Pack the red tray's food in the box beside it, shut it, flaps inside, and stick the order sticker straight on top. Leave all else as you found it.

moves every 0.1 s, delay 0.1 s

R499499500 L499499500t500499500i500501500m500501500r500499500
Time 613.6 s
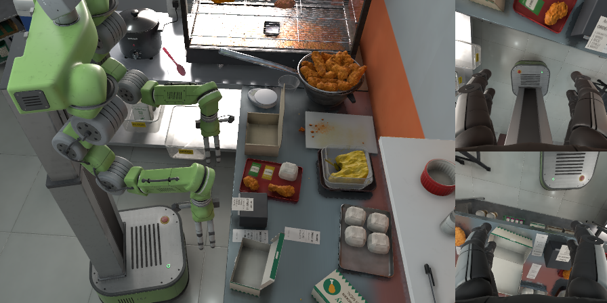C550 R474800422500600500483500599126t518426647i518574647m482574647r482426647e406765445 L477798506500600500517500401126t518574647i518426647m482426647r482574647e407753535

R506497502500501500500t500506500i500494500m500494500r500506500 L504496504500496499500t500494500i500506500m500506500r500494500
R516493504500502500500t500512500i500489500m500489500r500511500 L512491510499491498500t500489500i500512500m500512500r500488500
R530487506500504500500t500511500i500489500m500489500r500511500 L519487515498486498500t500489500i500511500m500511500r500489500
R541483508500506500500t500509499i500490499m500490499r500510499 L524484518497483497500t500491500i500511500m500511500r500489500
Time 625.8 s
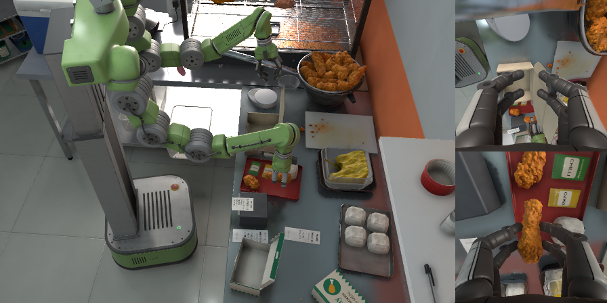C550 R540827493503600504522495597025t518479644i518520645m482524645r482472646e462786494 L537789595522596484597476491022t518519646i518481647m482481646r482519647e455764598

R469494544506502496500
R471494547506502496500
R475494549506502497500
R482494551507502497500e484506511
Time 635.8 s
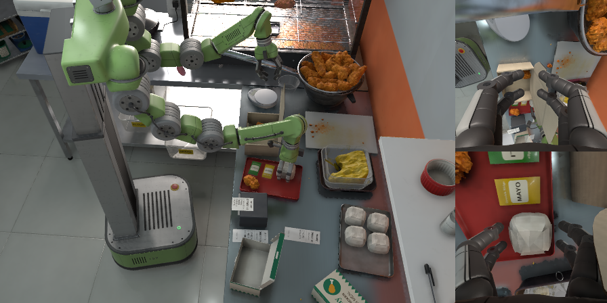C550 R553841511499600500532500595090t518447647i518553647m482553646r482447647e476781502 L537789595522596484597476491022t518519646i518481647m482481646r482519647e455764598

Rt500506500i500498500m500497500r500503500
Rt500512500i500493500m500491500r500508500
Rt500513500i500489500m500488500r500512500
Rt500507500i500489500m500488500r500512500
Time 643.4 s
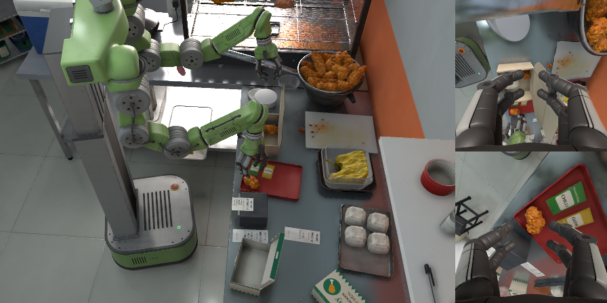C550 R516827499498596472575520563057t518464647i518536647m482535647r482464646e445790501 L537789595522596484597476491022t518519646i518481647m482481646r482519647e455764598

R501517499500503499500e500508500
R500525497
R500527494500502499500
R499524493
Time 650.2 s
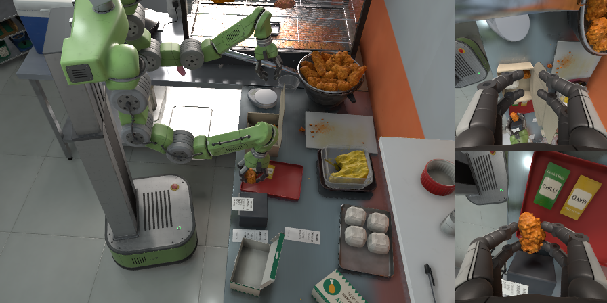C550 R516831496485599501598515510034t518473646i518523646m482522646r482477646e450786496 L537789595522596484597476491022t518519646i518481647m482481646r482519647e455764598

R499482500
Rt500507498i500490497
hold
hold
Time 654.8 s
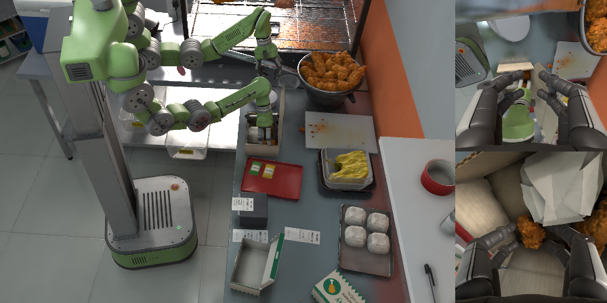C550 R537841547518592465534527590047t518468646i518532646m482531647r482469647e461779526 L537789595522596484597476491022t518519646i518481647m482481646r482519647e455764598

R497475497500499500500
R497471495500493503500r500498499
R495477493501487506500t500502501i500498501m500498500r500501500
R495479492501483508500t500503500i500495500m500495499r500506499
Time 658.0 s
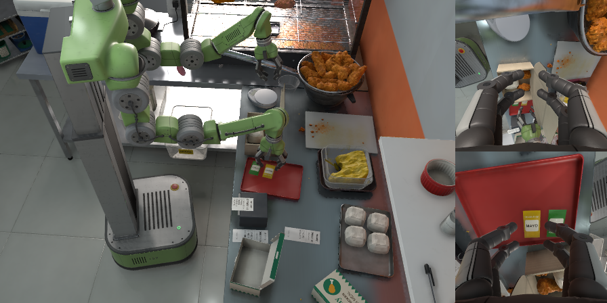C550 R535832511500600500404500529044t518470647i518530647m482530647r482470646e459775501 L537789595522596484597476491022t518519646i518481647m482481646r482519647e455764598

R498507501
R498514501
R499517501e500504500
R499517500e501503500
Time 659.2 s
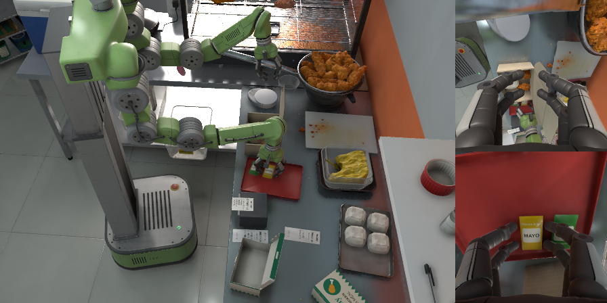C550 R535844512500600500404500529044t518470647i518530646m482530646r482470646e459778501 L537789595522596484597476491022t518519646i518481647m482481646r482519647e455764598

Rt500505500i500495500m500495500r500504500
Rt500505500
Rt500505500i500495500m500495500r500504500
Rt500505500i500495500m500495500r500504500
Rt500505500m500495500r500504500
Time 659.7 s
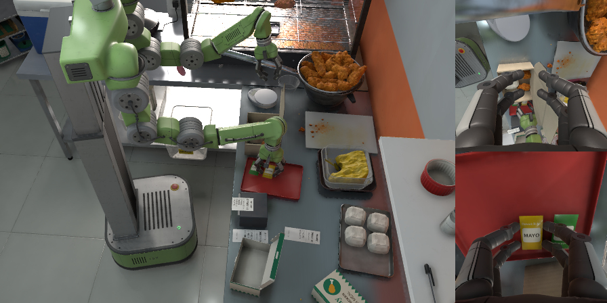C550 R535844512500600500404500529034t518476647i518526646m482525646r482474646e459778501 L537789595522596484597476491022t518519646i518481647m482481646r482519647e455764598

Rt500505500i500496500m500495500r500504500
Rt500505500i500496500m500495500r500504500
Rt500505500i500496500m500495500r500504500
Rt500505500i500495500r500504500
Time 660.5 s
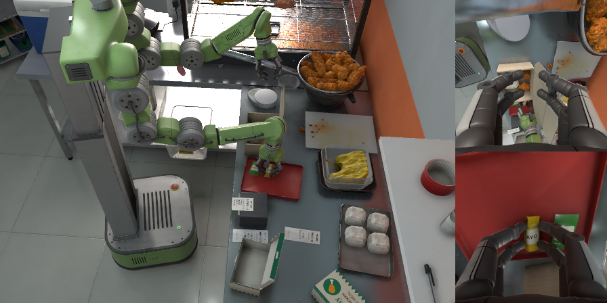C550 R535844512500600500404500529015t518487647i518518647m482516646r482482646e458778501 L537789595522596484597476491022t518519646i518481647m482481646r482519647e455764598

Rt500505500i500495500m500495500r500505500
Rt500505500i500495500m500495500r500505500
Rt500506500i500495500m500495500r500505500
Rt500506500i500495500m500495500r500505500
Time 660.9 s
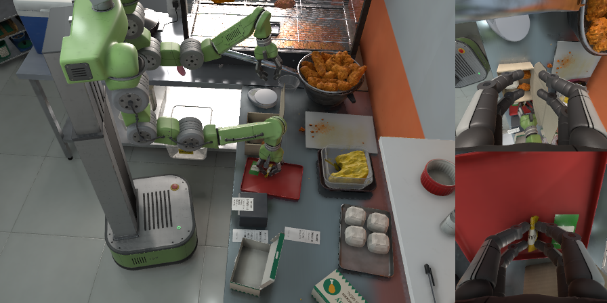C550 R535844512500600500404500529006t518492647i518513647m482512647r482487647e458778501 L537789595522596484597476491022t518519646i518481647m482481646r482519647e455764598

Rt500506500i500494500m500494500r500505500
Rt500506499i500493499m500493499r500505500
Rt500503499i500497499m500492499r500506500
Rm500492498r500507499
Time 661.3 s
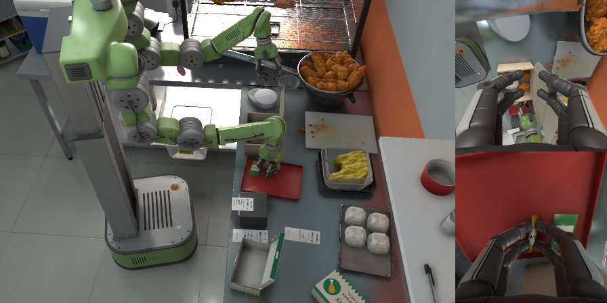C550 R535843512500600500404500529002t518495648i518513648m482509648r482491647e459778501 L537789595522596484597476491022t518519646i518481647m482481646r482519647e455764598

Rm500497499r500505499
Rt500507497i500491496m500491496r500508496
R498503500t500508496i500488495m500489495r500510495
R498497500i500488496
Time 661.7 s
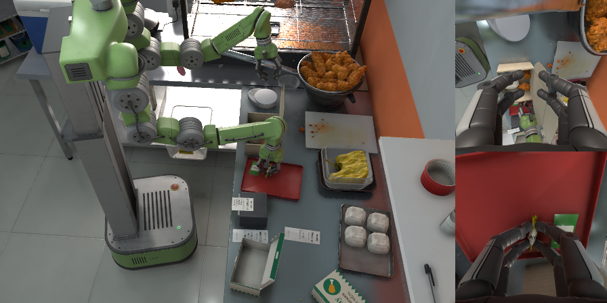C550 R535843512500600500404500529002t518496648i518513648m482509648r482491648e459778501 L537789595522596484597476491022t518519646i518481647m482481646r482519647e455764598

R498490499
R499480499
R499473500t500508497
R499470500
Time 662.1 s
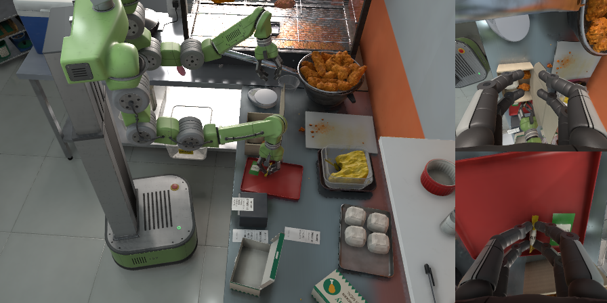C550 R535838512500600500404500529002t519496647i518513648m482509648r482491647e458776501 L537789595522596484597476491022t518519646i518481647m482481646r482519647e455764598

R499472500
R499482500
hold
hold
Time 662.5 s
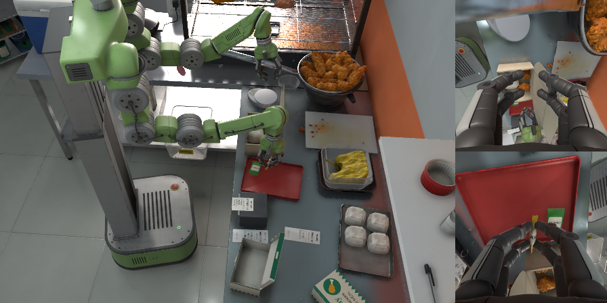C550 R535829512500600500404500529002t519496648i518513648m482509648r482491647e458773501 L537789595522596484597476491022t518519646i518481647m482481646r482519647e455764598

hold
hold
hold
hold
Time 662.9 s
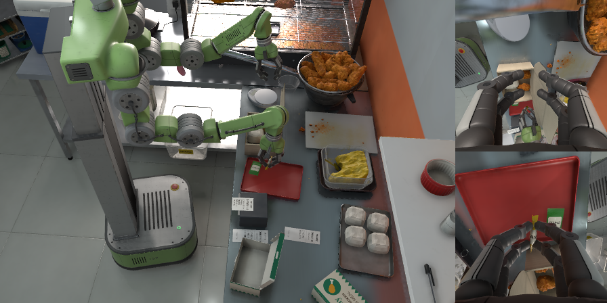C550 R535830512500600500404500529002t519496648i518513648m482508648r482491647e458773501 L537789595522596484597476491022t518519646i518481647m482481646r482519647e455764598

R499499501
hold
hold
hold
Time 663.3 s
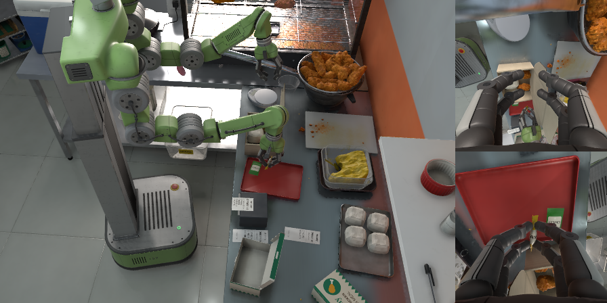C550 R535830512500600500404500529002t519496648i518513648m482508648r482491647e458773501 L537789595522596484597476491022t518519646i518481647m482481646r482519647e455764598

R489495502500500499500
R480491506
R476487519500501498500
R480485534
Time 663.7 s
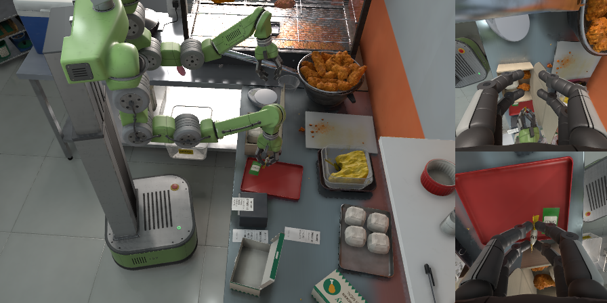C550 R530827514501600500404501529002t519496648i518513648m482508648r482491647e452774502 L537789595522596484597476491022t518519646i518481647m482481646r482519647e455764598

R489488546500501498500
R497492552500501498500
R501497555500501498500
R501501554500500498500
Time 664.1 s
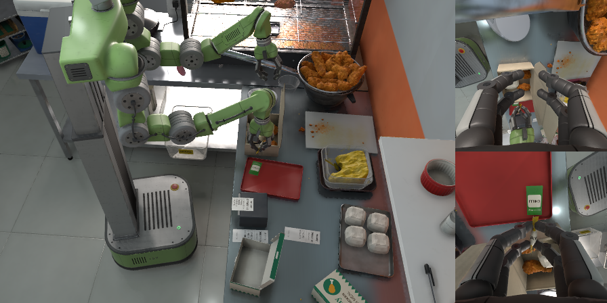C550 R527823533505600500405504531002t519496648i518513648m482508648r482491647e452774509 L537789595522596484597476491022t518519646i518481647m482481646r482519647e455764598

R500508548500500498500
R499513540
R499517528501501499500
R500518517
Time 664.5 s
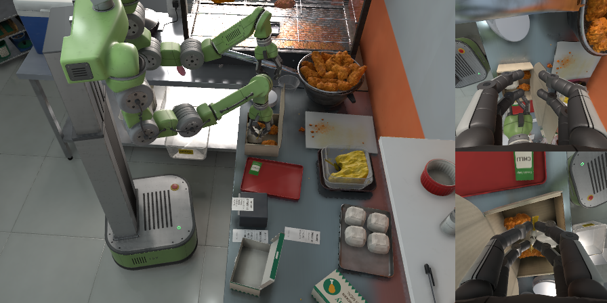C550 R527827552506600499405506531002t519496648i518513648m482508648r482491647e455775517 L537789595522596484597476491022t518519646i518481647m482481646r482519647e455764598

R500517507
R500513502i500489496m500490496
R499508500t500502498i500494497m500495497r500504498
Rt500491499i500502498m500506499r500494499
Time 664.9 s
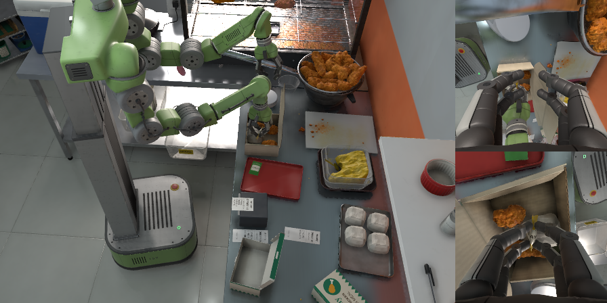C550 R527834555506600499405506532002t519496648i518513648m482508648r482491647e456777517 L537789595522596484597476491022t518519646i518481647m482481646r482519647e455764598

Rt500483499i500508499m500513499r500488500
Rt500483499i500510500m500514500r500486500
Rt500490499m500511500r500491500
Rt500497500m500509500
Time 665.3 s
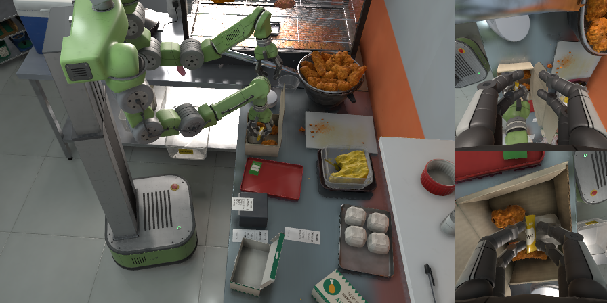C550 R527834555507600500405506532025t519479646i518520647m482518646r482480647e456777517 L537789595522596484597476491022t518519646i518481647m482481646r482519647e455764598

Rr500499500
Rm500506501
hold
Rm500502501
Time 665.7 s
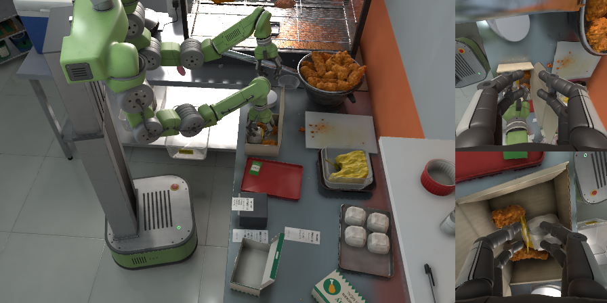C550 R527834555507600500405506532029t519478647i518522647m482524646r482478646e456777517 L537789595522596484597476491022t518519646i518481647m482481646r482519647e455764598

Rm500502501
Rm500501501
hold
R499492499m500501501
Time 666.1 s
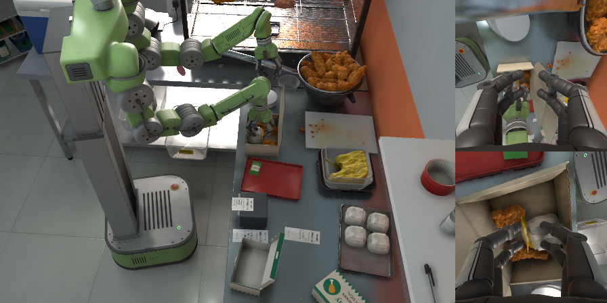C550 R527834555507600500405506532029t519478647i518522647m482523646r482478647e456777517 L537789595522596484597476491022t518519646i518481647m482481646r482519647e455764598

R498482498t500499500i500501500m500503501r500499500
R497472491t500495500i500505500m500506501r500495500
R495468481500500501500m500503500
R494477468500500502500
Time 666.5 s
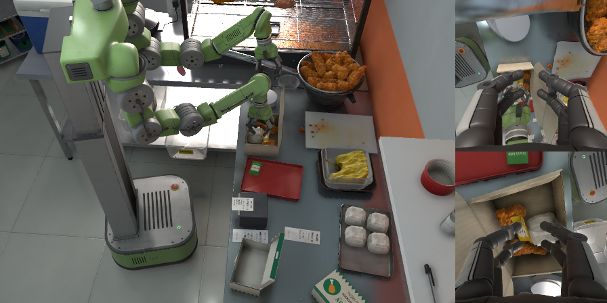C550 R527826553507600500405507532034t519475647i518525647m482527647r482475647e455774516 L537789595522596484597476491022t518519646i518481647m482481646r482519647e455764598

R494494457500500503500m500500499
R494505450500500503500
R494506449500500503500
R494508451
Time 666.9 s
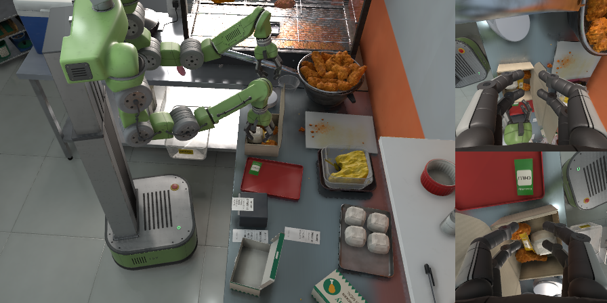C550 R524823535504600501405503532039t519473647i518527647m482528647r482473647e450775507 L537789595522596484597476491022t518519646i518481647m482481646r482519647e455764598

R494512455499500502500
R495517467499500502500e494500489 Le501501500
R497518481
R498514492500500501500
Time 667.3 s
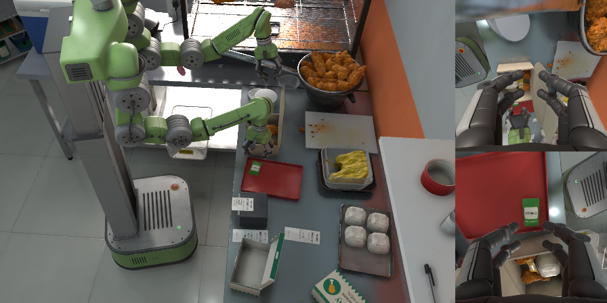C550 R523829519501600500405501531039t519473647i518527647m482528646r482473647e447776502 L537789595522596484597476491022t518519646i518481647m482481646r482519647e455764598

hold
hold
R499500500
Rt500499500i500501500m500501500r500499500
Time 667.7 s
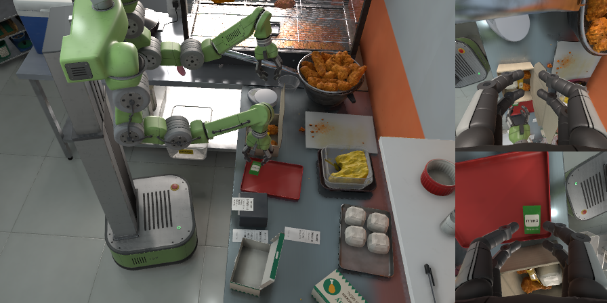C550 R522832518500600500405500531039t519473647i518527647m482528646r482473647e447777502 L537789595522596484597476491022t518519646i518481647m482481646r482519647e455765598

R499505500t500498500i500502500r500498500
R499513500m500501500
R499518500
R500516500
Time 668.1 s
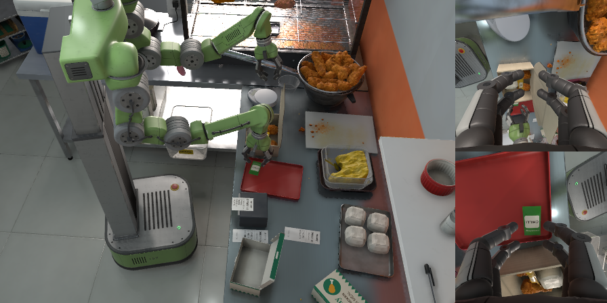C550 R522836518500600500405500531042t519471647i518529647m482528647r482471647e447779502 L537789595522596484597476491022t518519646i518481647m482481646r482519647e455765598

R500514500
R499513500
R499512500
R499510500
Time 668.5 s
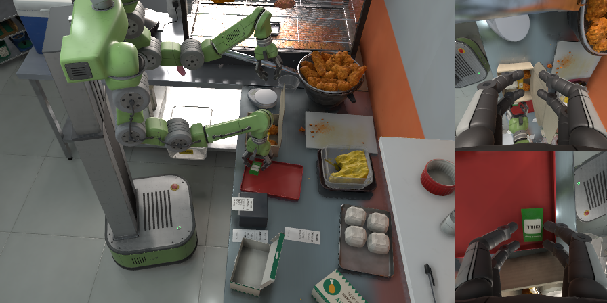C550 R523842518500600500405500531042t519471647i518529647m482529647r482471647e447781502 L537789595522596484597476491022t518519646i518481647m482481646r482519647e455765598

R499507500
R499503500
hold
Rt500501500i500499500m500499500r500501500
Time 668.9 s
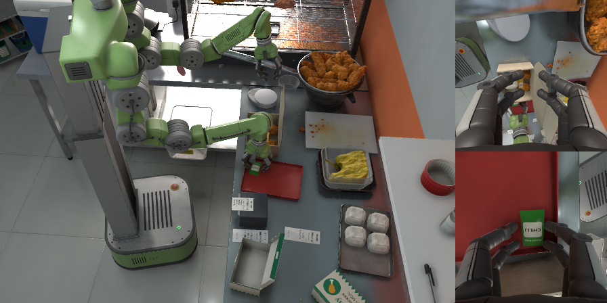C550 R523844518500600500405500531042t519471647i518529647m482529647r482471646e447781502 L537789595522596484597476491022t518519646i518481647m482481646r482519647e455765598

Rt500505500i500495500m500495500r500505500
hold
Rt500505500m500495500r500505500
Rt500505500i500495500m500495500r500505500
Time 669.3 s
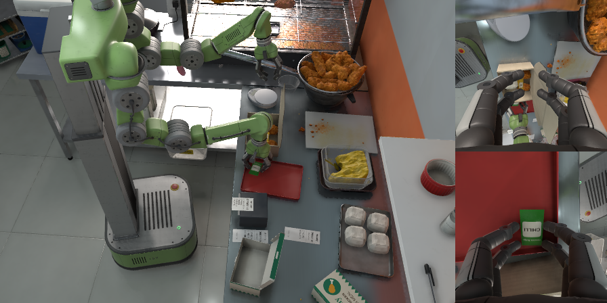C550 R523844518500600500405500531035t519475647i518526646m482525646r482475646e447781502 L537789595522596484597476491022t518519646i518481647m482481646r482519647e455765598

Rt500505500i500495500m500495500r500505500
Rt500505500m500495500r500505500
Rt500505500i500495500m500495500r500505500
Rt500506500i500495500m500495500r500505500
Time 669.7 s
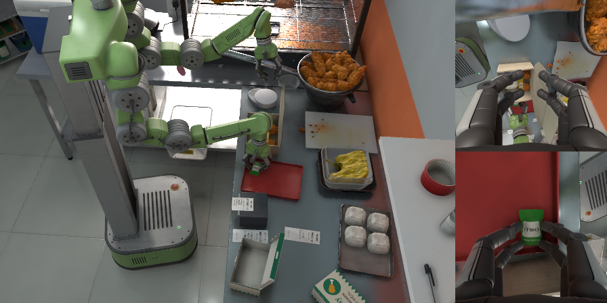C550 R523844518500600500405500531027t519480647i518523647m482520647r482480647e447781502 L537789595522596484597476491022t518519646i518481647m482481646r482519647e455765598

Rt500506500i500495500m500495500r500505500
Rt500506500i500495500m500495500r500505500
Rt500506500i500495500m500495500r500505500
Rt500506500i500495500m500494500r500505500
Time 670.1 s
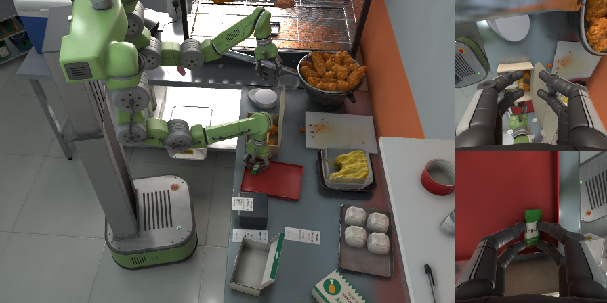C550 R523844518500600500405500531016t519486647i518518647m482516647r482485647e447781502 L537789595522596484597476491022t518519646i518481647m482481646r482519647e455765598

Rt500506500i500494500m500494500r500505500
Rt500506500i500494500m500494500r500505500
Rt500506500i500494500m500494500r500506500
Rt500507499i500493499m500493499r500506499
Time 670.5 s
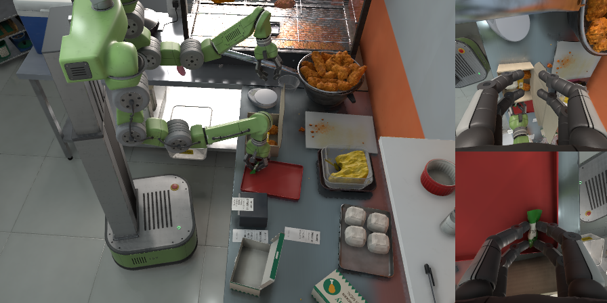C550 R523844518500600500405500531006t519493648i518514647m482510647r482490647e447781502 L537789595522596484597476491022t518519646i518481647m482481646r482519647e455765598

Rt500507499i500493499m500493499r500506500
Ri500492499m500492499r500506500
Rt500504498i500495498m500494498r500504498
Rt500508496i500488495m500488495r500511495
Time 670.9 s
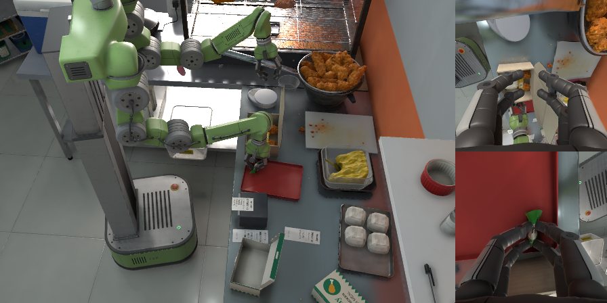C550 R523843518500600501405500531001t519496648i518513648m482509649r482492648e447781502 L537789595522596484597476491022t518519646i518481647m482481646r482519647e455765598

R499499499
R499492499m500488495
R499483499
R499475500
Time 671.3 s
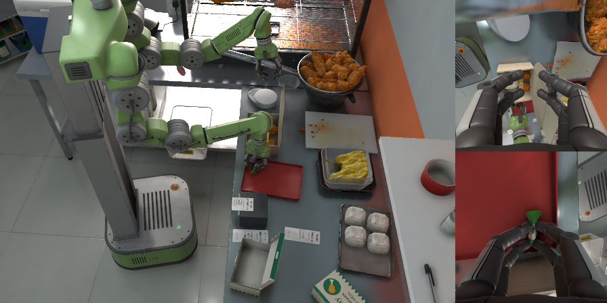C550 R523842518500600500405500531001t518496648i518513648m482509648r482492648e447780502 L537789595522596484597476491022t518519646i518481647m482481646r482519647e455765598

R498471500
R498470500
R499479500
R500490500
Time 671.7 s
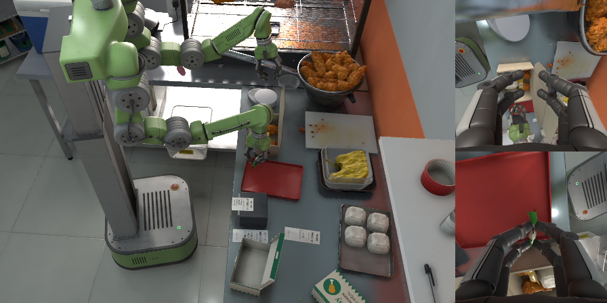C550 R522830518501600500405500531001t518496648i518513648m482509648r482492648e447777502 L537789595522596484597476491022t518519646i518481647m482481646r482519647e455765598

R500498500
hold
hold
hold
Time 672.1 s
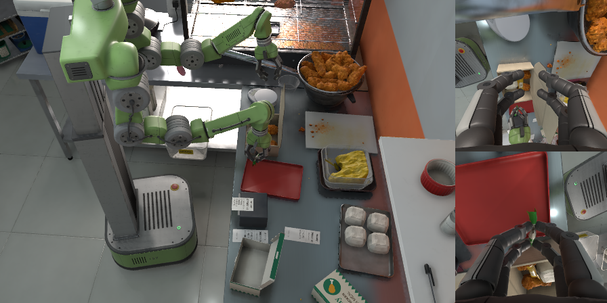C550 R523829518500600500405500531001t519496648i518513648m482509648r482492648e447776502 L537789595522596484597476491022t518519646i518481647m482481646r482519647e455765598

R498493508
R498487518500500499500
R499484531499500498500
R500486541499500498500
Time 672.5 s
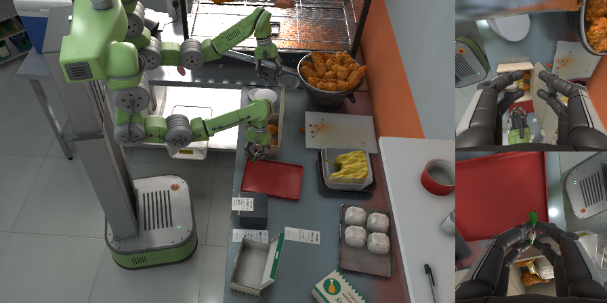C550 R522826522501600500405501531001t519496648i518513648m482509648r482492648e448775504 L537789595522596484597476491022t518519646i518481647m482481646r482519647e455765598

R503491549500500498500
R504497552501500498500
R505500553500500497500
R504501551500500497500
